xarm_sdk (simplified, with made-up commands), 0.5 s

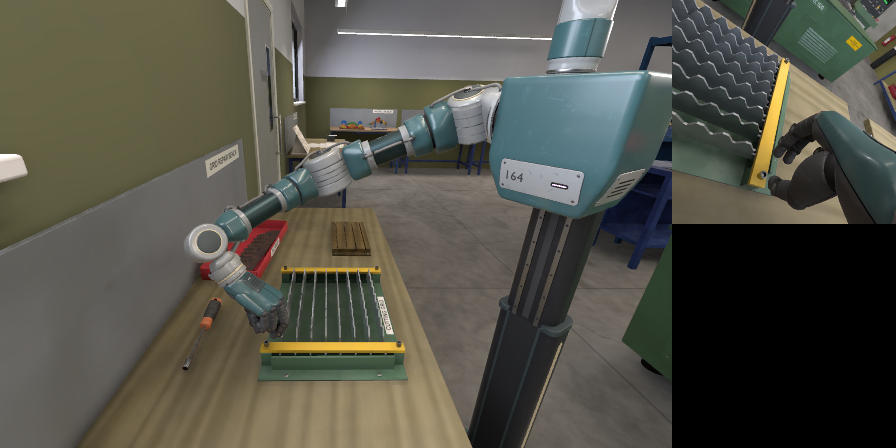R 530 -232 95, 1 0 -100, -76 65 0, 21, tips 15 29 124, 23 65 125, 6 65 125, -10 41 66, -21 39 60. Base. Camera 676 290 553, -48 -79 -38, -86 51 2
arm.set_servo_cartesian([529.6, -231.6, 95.4, -179.8, 0.3, -130.8])
arm.set_gripper_position(187)
arm.move_thumb(14.7, 28.6, 124.3)
arm.move_index(23.5, 64.7, 125.2)
arm.move_middle(6.4, 64.7, 125.3)
arm.move_ring(-9.6, 40.6, 66.0)
arm.move_little(-21.0, 39.0, 59.6)
base.move(0.0, 0.0, 0.0)

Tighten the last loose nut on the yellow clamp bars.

arm.set_servo_cartesian([535.3, -237.6, 81.4, -179.0, -0.1, -128.4])
arm.set_gripper_position(192)
arm.move_thumb(14.7, 28.3, 124.6)
arm.move_middle(6.6, 65.2, 125.4)
arm.move_ring(-9.6, 40.3, 65.3)
arm.move_little(-20.9, 39.0, 59.7)
base.move(-0.1, -0.1, 0.0)
